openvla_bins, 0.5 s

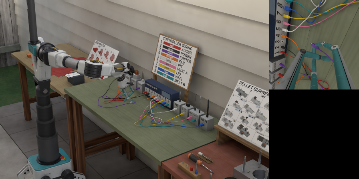R -10 85 3004, 41 78 48, -86 51 -10, 38, tips 0 53 154, 10 5 201, -10 5 201. Base. Camera 1330, 0 -92 -40

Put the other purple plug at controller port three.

173 99 186 127 102 117 32 128 128 128 128 128 128 128 128 128 128 128 128
